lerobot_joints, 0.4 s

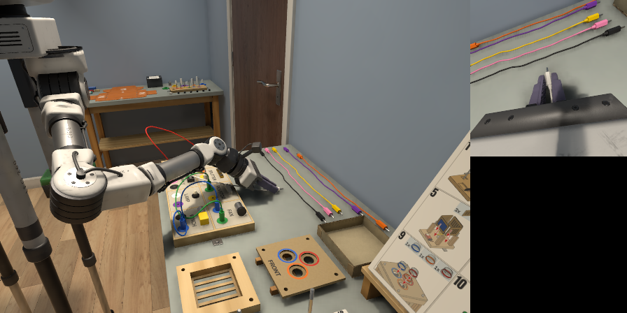R joints 86 71 -107 121 -160 54 63, 771 -158 815, 78 -11 -62, -14 -99 0, 12. Torso joints 645. Base. Camera 455 -869 1285, 25 87 -43, 96 -28 -3
{"j1.pos": 85.6, "j2.pos": 70.7, "j3.pos": -107.4, "j4.pos": 120.5, "j5.pos": -160.3, "j6.pos": 54.5, "j7.pos": 63.5, "grip.pos": 11, "t1.pos": 644.5, "forward.pos": 0.0, "left.pos": 0.0, "turn_left.pos": 0.0}

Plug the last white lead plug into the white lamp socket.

{"j1.pos": 85.8, "j2.pos": 72.0, "j3.pos": -105.9, "j4.pos": 122.1, "j5.pos": -158.2, "j6.pos": 55.6, "j7.pos": 63.1, "grip.pos": 0, "t1.pos": 644.6, "forward.pos": 0.0, "left.pos": 0.0, "turn_left.pos": 0.0}
